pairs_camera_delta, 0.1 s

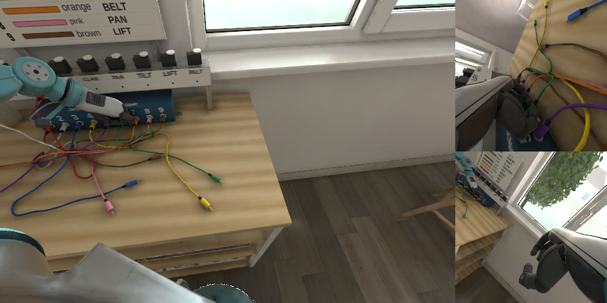R 401 34 216, -15 40 90, -26 -90 35, 10, tips 17 29 106, 18 65 107, 6 44 74. L -328 -89 603, -5 31 95, -100 4 -6, 0, tips 20 -36 107, 20 -57 108, 7 -45 63. Base. Camera 447, 0 -61 -79

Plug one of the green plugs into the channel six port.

R: position x=+0 y=+0 z=+0 grip=+1 thumb thumb_x=+0 thumb_y=+0 thumb_z=+0 index index_x=+0 index_y=+0 index_z=+0 middle middle_x=+0 middle_y=+0 middle_z=+0 | L: position x=+0 y=+1 z=-1 rotation rx=-0.2 ry=+0.1 rz=+0.0 grip=+2 thumb thumb_x=+0 thumb_y=+2 thumb_z=+0 index index_x=+0 index_y=-2 index_z=+0 middle middle_x=+0 middle_y=+0 middle_z=+0 | base forward=+0 left=+0 turn_left=+0.0
